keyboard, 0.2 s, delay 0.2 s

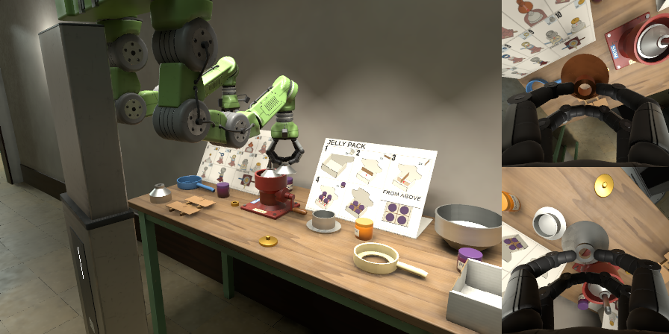R 108 337 1211, 1 100 -1, -100 1 5, 22, tips 18 -19 132, 18 19 131, -18 6 130, -18 -6 130. L -93 265 1504, 0 100 0, 39 0 -92, 24, tips 19 19 131, 18 -21 131, -18 -6 131, -18 5 131. Base. Camera 1344, -1 27 96, 100 3 0

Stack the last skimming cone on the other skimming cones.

R> a13 r11 w44 q7 x15 L> x15
